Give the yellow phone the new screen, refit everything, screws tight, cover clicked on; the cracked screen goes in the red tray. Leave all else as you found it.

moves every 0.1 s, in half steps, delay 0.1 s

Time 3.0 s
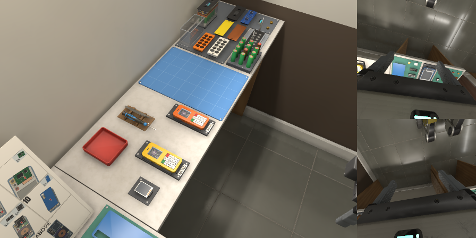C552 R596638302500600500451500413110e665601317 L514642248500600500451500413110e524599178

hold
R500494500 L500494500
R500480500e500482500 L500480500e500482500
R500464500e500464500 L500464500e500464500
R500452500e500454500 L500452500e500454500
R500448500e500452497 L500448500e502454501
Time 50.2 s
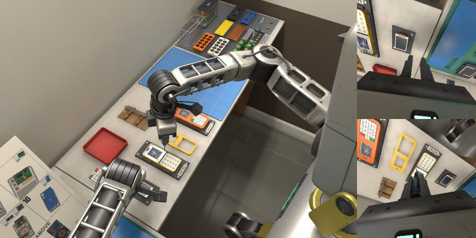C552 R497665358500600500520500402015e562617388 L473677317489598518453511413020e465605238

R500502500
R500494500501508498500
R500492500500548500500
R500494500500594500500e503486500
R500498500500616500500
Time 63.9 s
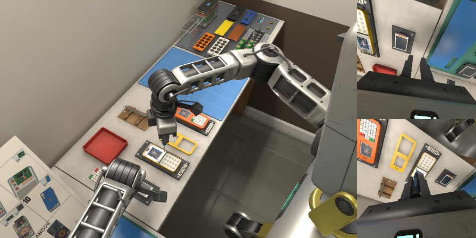C552 R497665358500600500519500402015e562616387 L473677317489598518453511413020e465606238

R500494500500550500500
R500496500500594500500
R500498500500614500500
R500500500500618500500
R500500500500620500500
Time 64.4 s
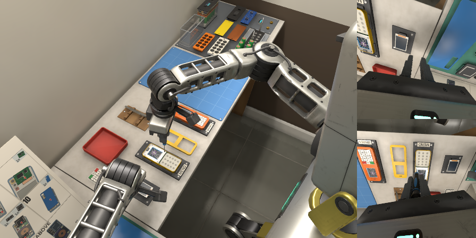C552 R497664358500600500454500411015e563615387 L472677317489598518453511413020e465605238

R500500500500620500500
R500500500500620500500e501486498
R498500499500620500500
R499500502500620500500
R499500502500620500500
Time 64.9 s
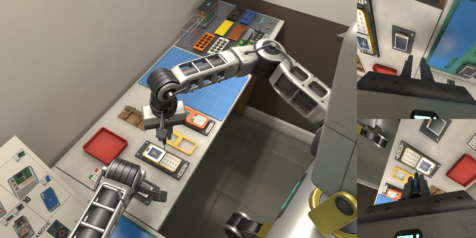C552 R497664358500600500400500501015e563612387 L472677317489598518453511413020e465605238

R499500502500620500500
R500500500500620500500
R500500500500620500500
R502500501500620500500
R502500501500620500500e504482498
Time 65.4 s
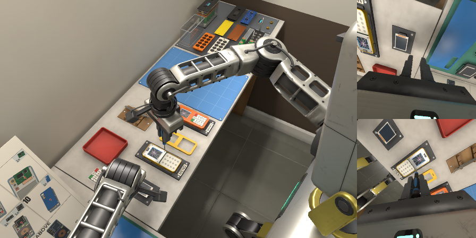C552 R497664358500600500456500590015e563611387 L472677317489598518453511413020e465606238

R502500501500620500500
R500498500502620501500
R500500500500620500500
R500500500500620500500
R500500500500620500500
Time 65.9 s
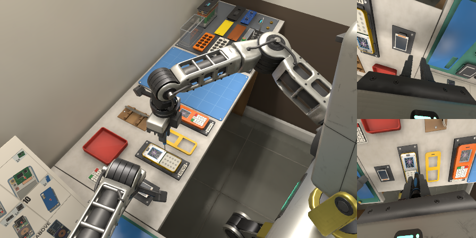C552 R497664358500600500561500580015e564607386 L472677317489598518453511413020e465606238

R501500498500620500500
R503500500500620500500
R500500500500620500500
R500500500500620500500
R501498498500620500500e498478490
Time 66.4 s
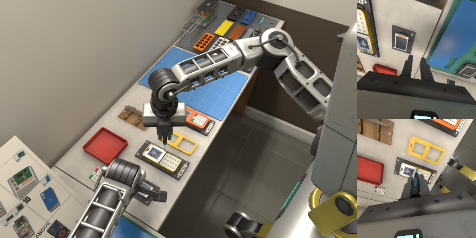C552 R497664358500600500598500482015e564603385 L472677317489598518453511413020e465606238

R501500498500612500500
R500500500500572500500
R500500500
hold
R500500500500500500500
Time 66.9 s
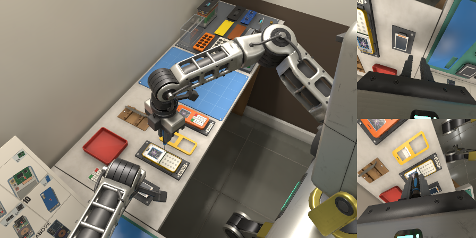C552 R497664358500600500567500426015e564600384 L472677317489598518453511413020e465606238

hold
R500502500
R500504500
R502506501
R502508501500492500500
R500506500500452500500
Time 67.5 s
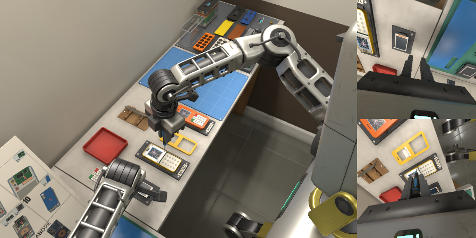C552 R497665358500600500569500427015e564601384 L473677317489598518453511413020e465606238

R499506502500406500500
R499506502498384499500
R499506502500380500500
R499506502500378500500
R499506502500378500500
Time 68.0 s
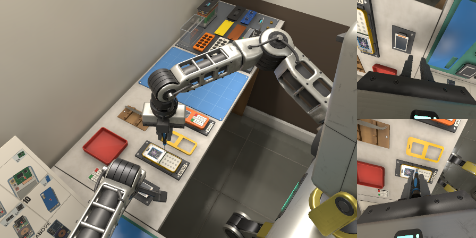C552 R497665358500600500599500517015e564605385 L473677317489598518453511413020e465606238

R497506500500378500500
R498506499500378500500
R498506499500378500500
R498506499500380500500
R498506499500380500500e499508502
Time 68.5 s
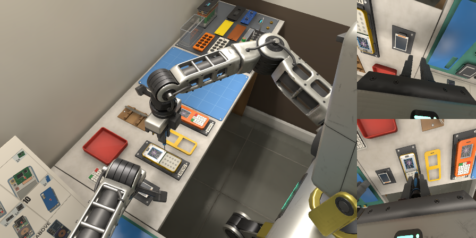C552 R497665358500600500530500595015e563609386 L473677317489598518453511413020e465606238

R498506499500378500500
R500506500500378500500
R501506498500378500500
R501506498500378500500
R501506498500378500500
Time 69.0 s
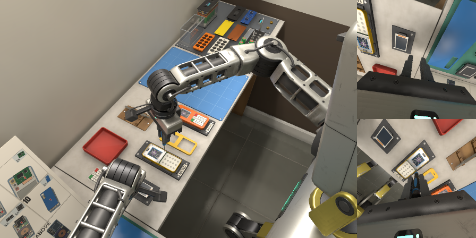C552 R497665358499600500428499569015e563611387 L473677317489598518453511413020e465605238

R500506500498378499500
R500506500498378499500
R501506498500378500500
R503506500500378500500
R502506501500380500500
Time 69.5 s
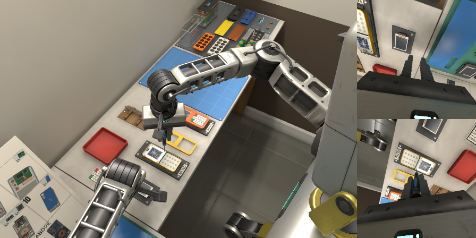C552 R497665357500600500406500467015e563614387 L473677317489598518453511413020e465605238

R502506501500380500500
R502506501500378500500
R502506501500378500500
R502506501501378498500
R502506501501386498500
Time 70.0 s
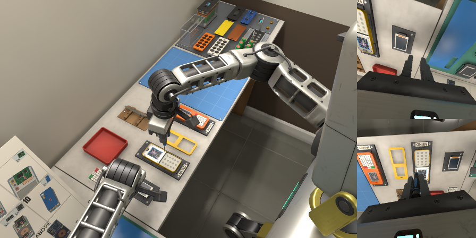C552 R497665358500600500487500401015e563616388 L473677317489598518453511413020e465605238

R500506500500428500500
R500506500498472499500
Re498498499
hold
hold
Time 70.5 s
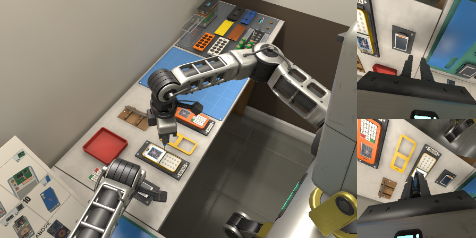C552 R497665358500600500519500402015e563616387 L473677317489598518453511413020e465605238

R500500500
R500496500500508500500
R500494500500548500500
R501496498500592500500
R498500499500616500500
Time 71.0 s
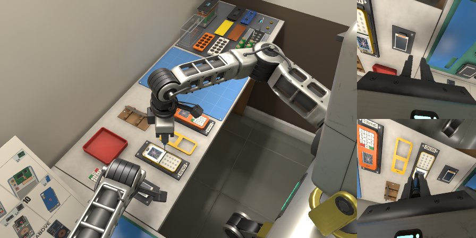C552 R497664358500600500485500401015e563615387 L473677317489598518453511413020e465605238

R498500499500620500500
R498500499500620500500
R498500499500620500500e500488497
R498500499500620500500
R499498502500620500500
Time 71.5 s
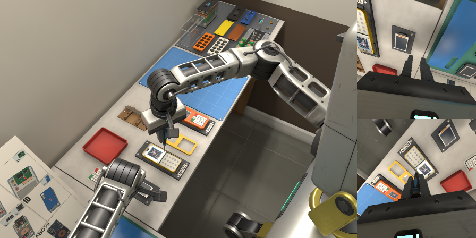C552 R497664357500600500405500469015e563613387 L473677317490598518453511413020e465606238

R499500502500620500500
R499500502500620500500
R497500500500620500500
R499500502500620500500e500486497
R500500500500620500500
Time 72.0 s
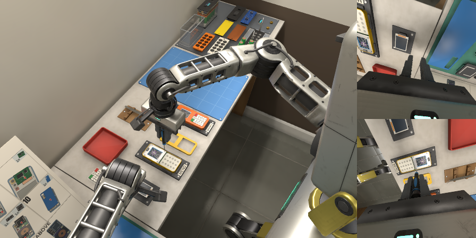C552 R496664358500600500430500571015e563611386 L472677317489598518453511413020e465606238

R500500500502620501500
R500500503502620501500
R500498503500620500500
R502500501500622500500
R502500501500620500500
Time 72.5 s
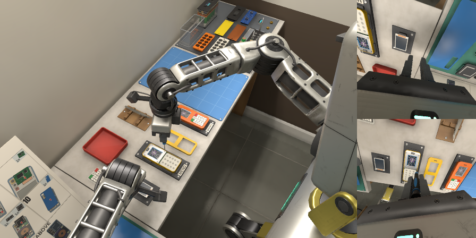C552 R497664358500600500532500595015e563608386 L472677317489598518453511413020e465606238

R502500501500620500500e504478495
R502500501500620500500
R502500501500620500500
R503500500500620500500
R501498498500620500500
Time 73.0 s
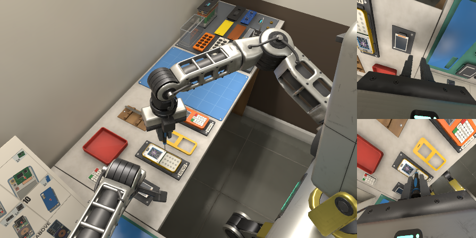C552 R497664358500600500600500503015e564603385 L472677317489598518453511413020e465606238

R501500498500620500500
R501500498500620500500
R501500498500612500500
R501500498500572500500
R500500500
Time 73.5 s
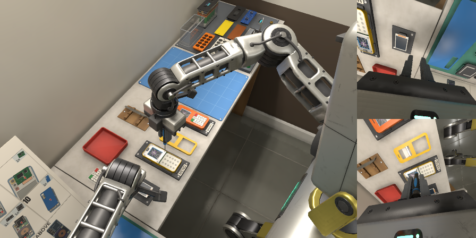C552 R497664358500600500567500426015e564600383 L472677317489598518453511413020e465606238

R500498500500504500500
hold
R500500500
R499502502
R499506502
R499508502
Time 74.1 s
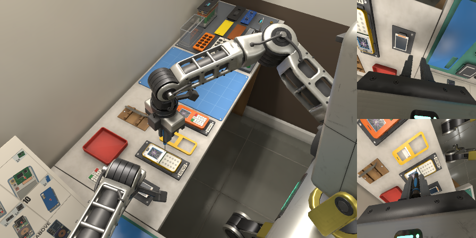C552 R497665358500600500567500425015e564600383 L472677317489598518453511413020e465606238

R500508500500492500500
R500506500500452500500
R499506502500406500500
R499506502498384499500
R499506502498380499500
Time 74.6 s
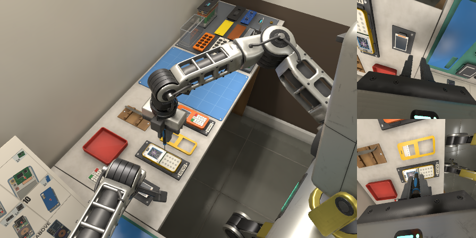C552 R497665358500600500596500472015e563603384 L473677317489598518453511413020e465606238

R499506502500378500500
R499506502500378500500
R499506502500378500500
R499506502500378500500
R500506500500378500500e500508503
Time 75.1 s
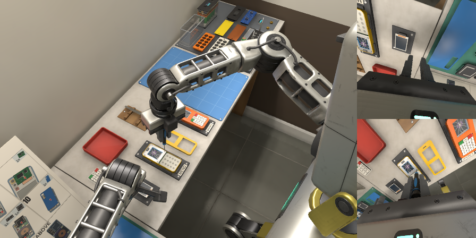C552 R496665358500600500568500573015e563607386 L473677317489598518453511413020e465606238

R498506499500378500500
R498506499500378500500
R500506500500378500500
R500506500500378500500
R501506498502378501500
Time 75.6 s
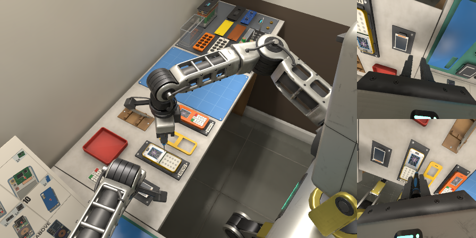C552 R496665358500600499465501594015e563610386 L473677317489598518453511413020e465606238

R501506498502378501500
R500506500500378500500
R502506501501380498500
R502506501500380500500
R502506501500378500500
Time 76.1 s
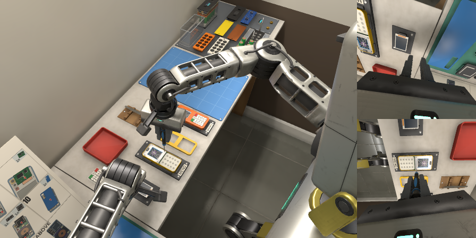C552 R497665357500600500401500511015e563613387 L473677317489598518453511413020e465606238

R502506501500378500500
R502506501502378501500
R502506501500378500500
R500506503500378500500e502502501
R500506503500378500500
